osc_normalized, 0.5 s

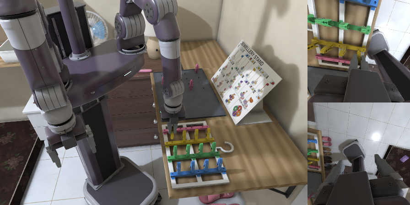R 280 -271 271, 1 0 -100, -34 -94 0, 94. L 345 118 109, 0 0 -100, -68 -73 0, 11. Base. Camera 743 -407 802, -53 56 -63, 74 67 -3

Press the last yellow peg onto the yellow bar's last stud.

[-0.003, -0.001, 0.001, 0.000, 0.000, 0.000, -1.00, -0.001, 0.000, -0.170, -0.003, -0.011, 0.000, 1.00, 0.000, 0.000, 0.000]
